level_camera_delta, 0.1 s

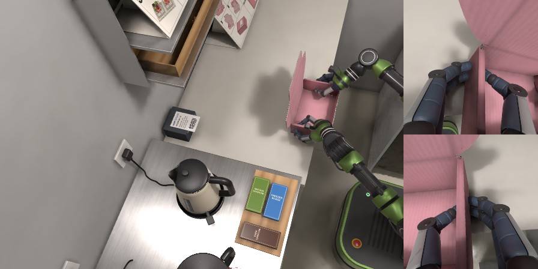R 297 1357 888, -70 67 26, 34 0 94, 3, tips 0 -18 142, 12 2 145, -12 2 145. L 189 1347 675, -62 67 41, 33 -25 91, 14, tips 0 24 142, 12 -6 145, -12 -9 145. Base. Camera 1386, -14 88 45, 99 16 0

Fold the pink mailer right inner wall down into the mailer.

R499503499500500501497t500518493i500482490m500484491 L502498504494500502486t500485495i500519491m500525488 B500500500
